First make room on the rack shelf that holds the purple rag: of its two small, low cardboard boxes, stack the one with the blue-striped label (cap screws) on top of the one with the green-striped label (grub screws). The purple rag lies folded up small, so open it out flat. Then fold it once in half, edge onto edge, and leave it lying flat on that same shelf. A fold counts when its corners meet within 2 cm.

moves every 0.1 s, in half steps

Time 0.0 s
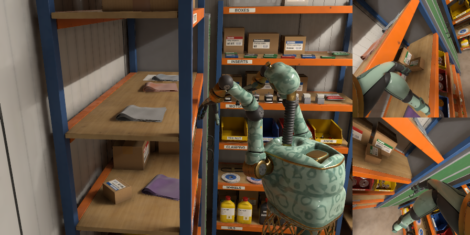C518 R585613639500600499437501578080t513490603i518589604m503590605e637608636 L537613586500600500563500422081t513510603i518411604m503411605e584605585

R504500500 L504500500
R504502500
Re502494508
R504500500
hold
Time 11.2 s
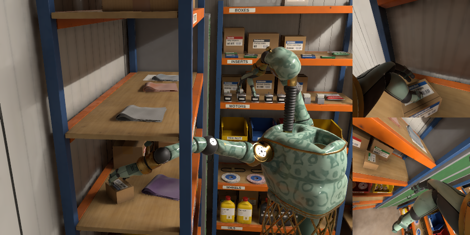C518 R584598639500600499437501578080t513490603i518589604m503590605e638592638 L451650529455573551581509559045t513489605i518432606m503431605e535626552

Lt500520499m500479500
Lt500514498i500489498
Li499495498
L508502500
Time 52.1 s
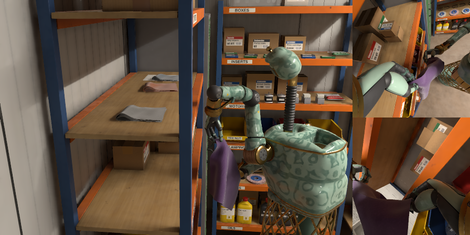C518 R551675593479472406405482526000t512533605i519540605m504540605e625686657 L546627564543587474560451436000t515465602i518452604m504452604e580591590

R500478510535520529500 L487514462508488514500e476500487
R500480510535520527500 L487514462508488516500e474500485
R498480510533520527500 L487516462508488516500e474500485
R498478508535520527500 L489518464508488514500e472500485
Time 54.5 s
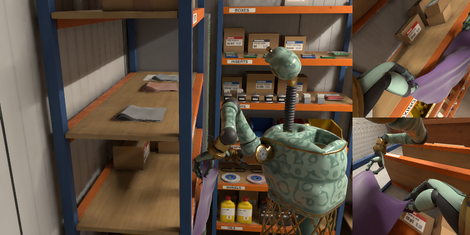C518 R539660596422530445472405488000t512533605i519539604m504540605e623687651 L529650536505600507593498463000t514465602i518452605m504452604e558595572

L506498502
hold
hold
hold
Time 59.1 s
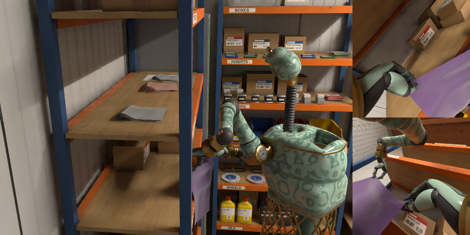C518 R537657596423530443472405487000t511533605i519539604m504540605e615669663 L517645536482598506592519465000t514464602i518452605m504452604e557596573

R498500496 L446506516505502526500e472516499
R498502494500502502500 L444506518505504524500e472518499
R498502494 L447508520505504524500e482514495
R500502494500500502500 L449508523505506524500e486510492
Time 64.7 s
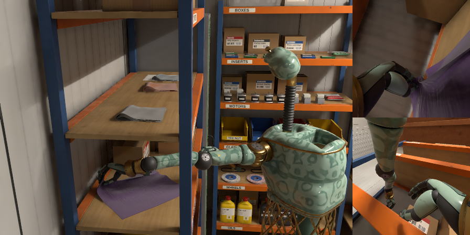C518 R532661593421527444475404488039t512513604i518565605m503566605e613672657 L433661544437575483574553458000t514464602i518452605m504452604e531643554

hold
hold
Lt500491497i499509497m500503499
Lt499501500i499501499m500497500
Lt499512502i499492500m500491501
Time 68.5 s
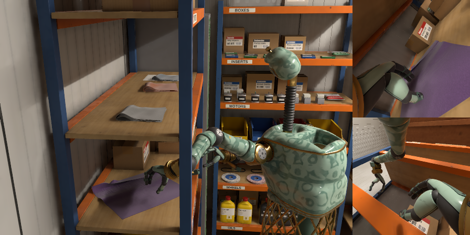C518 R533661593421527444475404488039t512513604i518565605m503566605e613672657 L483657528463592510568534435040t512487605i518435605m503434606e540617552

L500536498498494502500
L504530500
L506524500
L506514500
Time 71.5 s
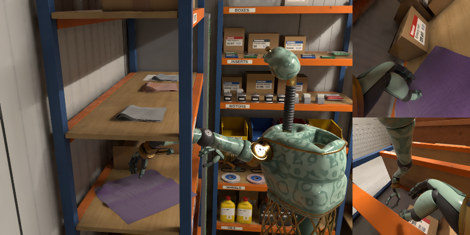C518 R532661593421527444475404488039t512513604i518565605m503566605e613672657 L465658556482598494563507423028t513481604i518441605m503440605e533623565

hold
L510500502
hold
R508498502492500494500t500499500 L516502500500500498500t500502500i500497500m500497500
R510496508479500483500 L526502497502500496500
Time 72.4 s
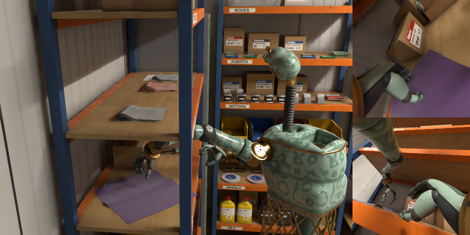C518 R535660596427528437454412515041t512513604i518566605m503566605e616674659 L471658555486599496563505422039t513486604i518435605m503434605e534619568

R510496514465502471500t500499500i500501500m500501500 L532502495502500494500t500505500i500495500m500495500
R510496514463502471500e502498504 L532500495502502494500
R512496514463502471500e502498506 L532500495502502494500t500505500i500495500m500495500e498504502
R512496514465502471500e502494508 L532500495502500494500
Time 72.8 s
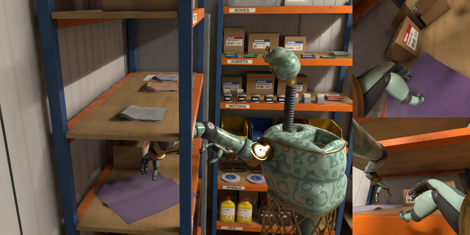C518 R537660599432525431437432537042t512512604i518567605m503567605e617673662 L477658554491600497562504422049t512491604i518430605m503429605e535617570

R512496516465500471500t500499500i500501500m500501500e502494508 L532500497502500494500t500505500i500495500m500495500
R512496516463500471500 L532500495502502494500
R512494514463502471500 L532500495502502492500t500506500i500495500m500495500
R512496514465502471500 L532500495502500492500
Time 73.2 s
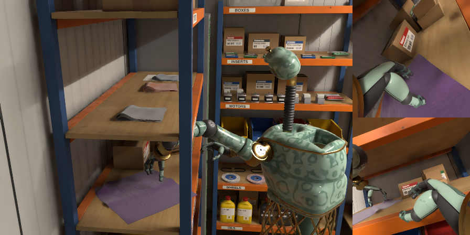C518 R538659602437521426426457551043t512511604i518567605m503568605e618671664 L483658553495600498562502421058t512496604i518425605m503425605e536616571

R512496514467502473500 L532500495502500494500t500505500i500495500m500495500
R510496514469502475500 L532500495502502494500
R510498510477502481500 L524500495
R506498506490500492500 L514500498500500498500
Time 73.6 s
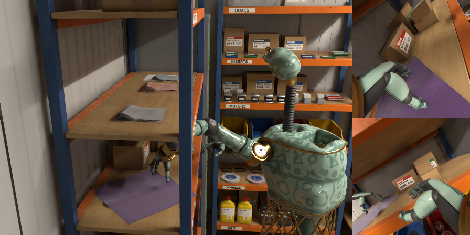C518 R540658605439514422421489560044t512511604i518568605m503568605e619670666 L489658551499600500561500421069t512501604i518420605m503420605e537614571

hold
R504500500500500500500
hold
hold
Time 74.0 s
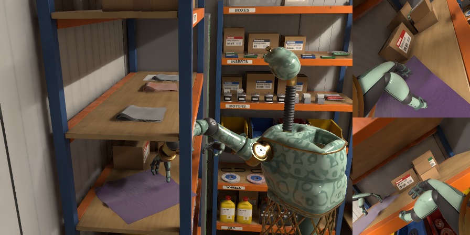C518 R540658605439514422420490560044t512511604i518568605m503568605e619670667 L489658551500600500562500421070t512502604i518420605m503419605e537614572

hold
L504498500
L502498500
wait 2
L504500500
hold
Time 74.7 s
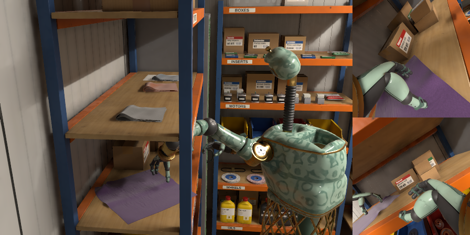C518 R540658605439514422421490560044t512511604i518568605m503568605e619670667 L489658551500600500561500421070t512502604i518420605m503419605e537615571

L504502500
L506520500
L506536500502500502500
L504534500
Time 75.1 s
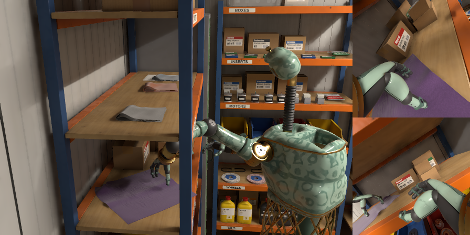C518 R540658605439514422421490560044t512511604i518568605m503568605e619670667 L489662551500600501561501421070t512502604i518420605m503419605e536616572

L504526500e488520498
L504514500
L508504502
L518502513t501500500
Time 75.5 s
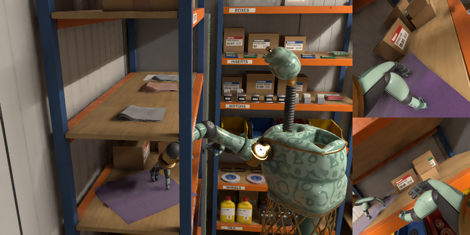C518 R540658605439514422421490560044t512511604i518568605m503568605e619670667 L489666551499600501562501421070t512502604i518420605m503419605e535617572

L529502525
L535502529
L533502527
L522502515
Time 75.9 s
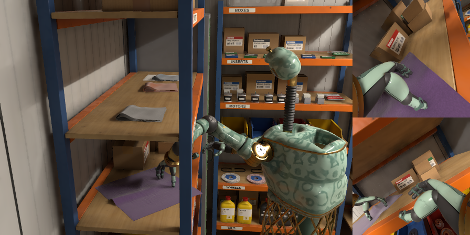C518 R540658606439514422421490560044t512511604i518568605m503568605e619670667 L495666557499600501562501421071t512502604i518420605m503419605e538614580

L510500504
L504488500t502500500
L504478498m501501501
L506474500t500499500
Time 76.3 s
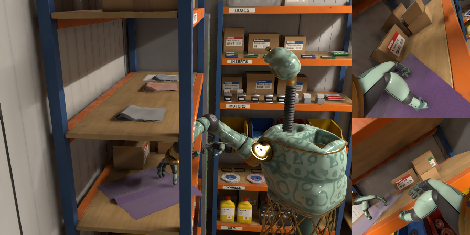C518 R540658605439514422420490560044t512511604i518568605m503568605e619670666 L495664557499600501561501421070t513502604i518420605m503419605e539613580

L506476502t499500500m500501500e498502500
L506486502m500500499
hold
Lm500499500
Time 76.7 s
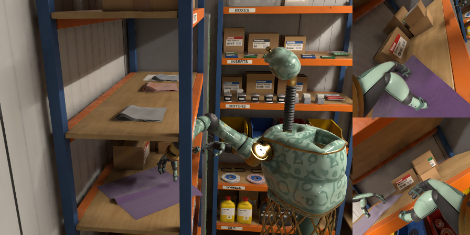C518 R541658606439514422421490560044t512511604i518568605m503568605e619670667 L496660558499600501561501421070t513502604i518420605m504420605e539613581

hold
hold
hold
L504512500
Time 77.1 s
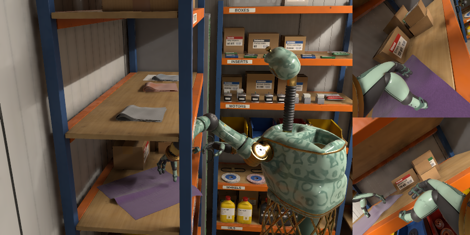C518 R540658605439514422420490560044t512511604i518568605m503568605e619670667 L495661558500600501561501421071t513502604i518420605m504419605e539613580

L504526500
L502526500
L502518500t500497500i500503500m500503500
L504508500t500494501i500504501m500502500
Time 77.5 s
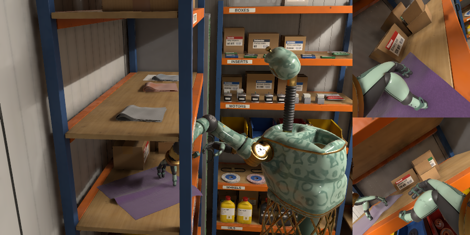C518 R540658605439514422421490560044t512511604i518568605m503568605e619670667 L495666558499600501562501421069t513502604i518420605m504420605e538614580

L506502500t500496500i500504500m500503500
Lt500496500m500502500
Lt501489500i500507500m500504500
Lt501480500i500512500m500507500
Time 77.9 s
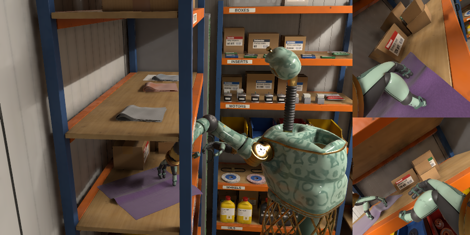C518 R541658605439514422421490560044t512511604i518568605m503568605e619670667 L495666558499600501562501421063t512498604i518424605m504422605e538614580

Lt501479499i500513500m500508500
Lt501481498i500512499m500509500
L502502500500500500500t501489498i500509499m500509499
L502502500t500496499m500508499
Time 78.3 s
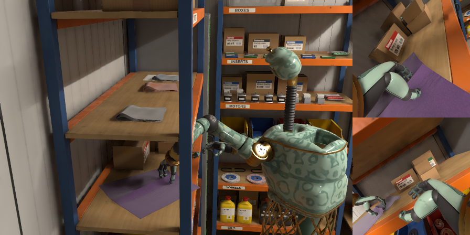C518 R540658606439514422421490560044t512511604i518568605m503568605e619670666 L495666558500600501562501421027t513476603i518440605m504433605e538614580

Lt500501500m500506500
Lt500505501i500498501m500501501
Lt499511502i500493501m500496501
Lt499514501i500489500m500493500
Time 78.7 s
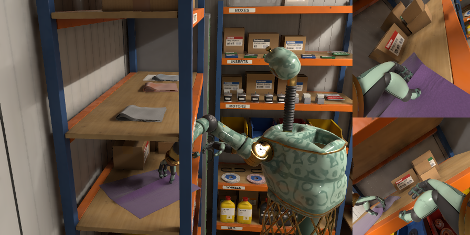C518 R540658605439514422421490560044t512511604i518568605m503568605e619670666 L495666558499600501562501421028t513479604i518440605m504436605e538614580

Lt499513500i500489500m500493500
Lt500511500i500492500
R502500500 Lt500509500m500499500
hold
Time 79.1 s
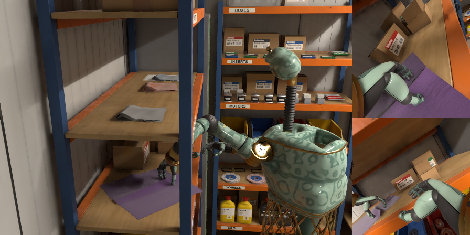C518 R540658605439514422421490560044t512511604i518568605m503568605e619670666 L495666558500600500562501421050t512492604i518430605m504430605e538614580

Lt500499500i500502500m499503500
Lt501490500i500505500m500502500
Lt501482499i500509500m500504500
Lt502477497i500512499m500505499
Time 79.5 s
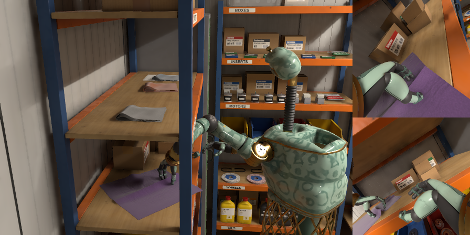C518 R541658605439514422420490560044t512511604i518568605m503568605e619670666 L495666558500600500562501421036t513483604i518436605m504433605e538614580

Lt501480496i500512498m500507499
Li500509498m500507499
Lt500496500m500506500
Lt500502502i500501501
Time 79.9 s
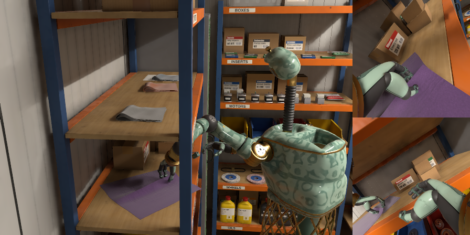C518 R540658605439514422420490560044t512511604i518568605m503568605e619670666 L495666558500600501562501421012t514468601i518446603m504441604e538614580

Lt500502502i500500501m500503501
Lt500502501
Lt500499500i500502500m500503500
Lt500496499i500503500m500504500
Lt500495499i500504500
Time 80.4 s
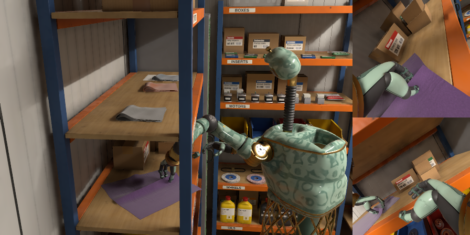C518 R540658605439514422421490560044t512511604i518568605m503568605e619670667 L495666558500600501562501421010t514469603i518448604m504444604e538614580

L504500500t501489496i500507498m500505499
L504498500t501489496i500508497m500505498
Lt501490496m500505498
L506498500502500502500i499507498m500503499
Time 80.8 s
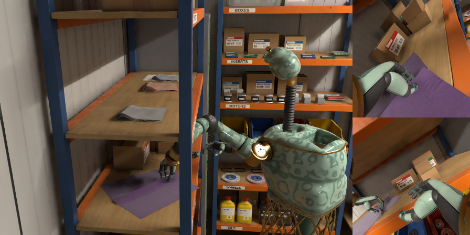C518 R540658605439514422420490560044t512511604i518568605m503568605e619670666 L495666558500600501562501421001t514464601i518451603m504450603e538614580

Lt500491497m500502500
hold
Li500508497m500502500
L504500500502500502500t501490496i500509497m500503500
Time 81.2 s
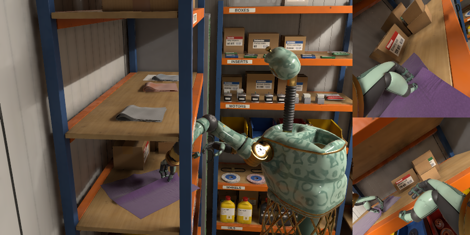C518 R540658605439514422420490560044t512511604i518568605m503568605e619670667 L495666558499600501562502421000t514463602i517451604m504451603e538614580

hold
Li500510497
Lt501489496
Lm500502499
Lt501488495i499510496m500503499
Li499511496
L506500502
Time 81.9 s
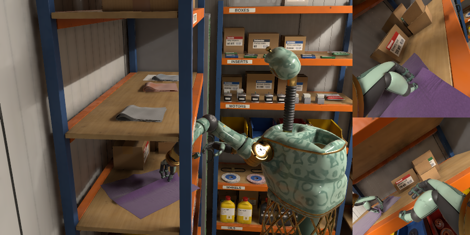C518 R540658605439514422421490560044t512511604i518568605m503568605e619670667 L495665558498600502562503421000t514464602i518451605m503453604e538614580

L520496513
L537492529t501488495m500503499
L547492541500500498500t501487495e517492548
L553494544e519496551
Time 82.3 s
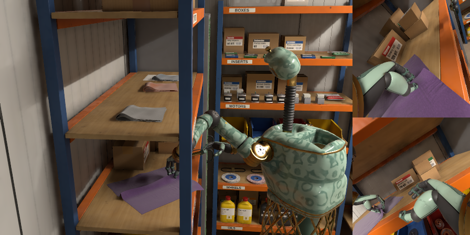C518 R540658605439514422421490560044t512511604i518568605m503568605e619670667 L502664565499600502562502421000t514464603i518451605m503453604e541611587

L555498546500500498500e523496549
L553500544500500496500i499512495e527496547
L551500543m500504498e529498547
L553498542500500496500e533500547
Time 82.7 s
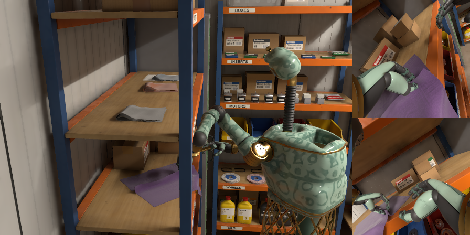C518 R540658605439514422421490560044t512511604i518568605m503568605e619670666 L514664575500600502562501422000t514463603i519451605m503453604e548610599

L553498542t501487494e537502547
L551500545e539504545
L549500543502498496500e539506541
L543498535e535506533
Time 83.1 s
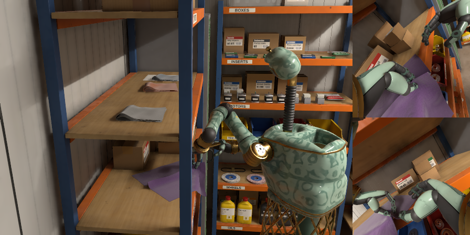C518 R540658605439514422421490560044t512511604i518568605m503568605e619670666 L524664584502600502563500422000t514463603i519451605m503453604e558610609

L527498519
hold
hold
hold
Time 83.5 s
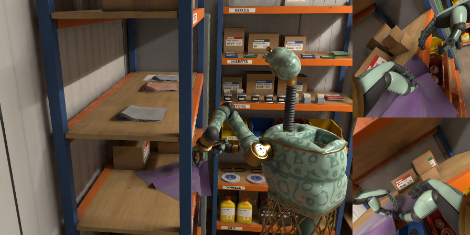C518 R540658605439514422420490560044t512511604i518568605m503568605e618670666 L526664586503600502563500422000t514463603i519451605m503453604e561610611

hold
Lm501503499
hold
L504498502
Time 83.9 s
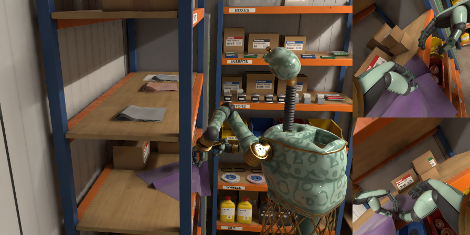C518 R540658605439514422420490560044t512511604i518568605m503568605e619670666 L526664586503600502563500422000t514463603i519451605m504453604e561610611

hold
hold
hold
hold
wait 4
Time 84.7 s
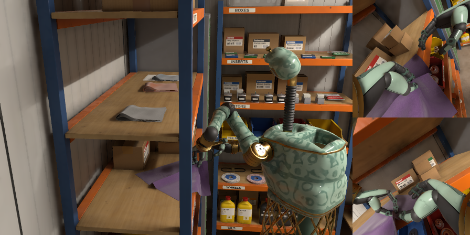C518 R540658605439514422420490560044t512511604i518568605m503568605e619670666 L526664586503600502563500422000t514463603i519452605m504453604e561610611

hold
R501508478498504502500
R497516458498510502500t501501500i500499500m500499500
R495518450496510502500t501505500i500497500m500498500e482536442
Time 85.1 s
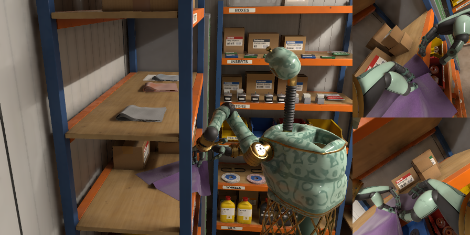C518 R539660600436512424423490563043t513512604i518567605m503567605e617673661 L526664586503600502563500422000t514463603i519452605m504453604e561610611

R495518450496510504500t500503500m500497500
R491514460t500506500i500496500
R487508472t500499500i500499500m500499500
R494504488500502500500t500499500e488488488
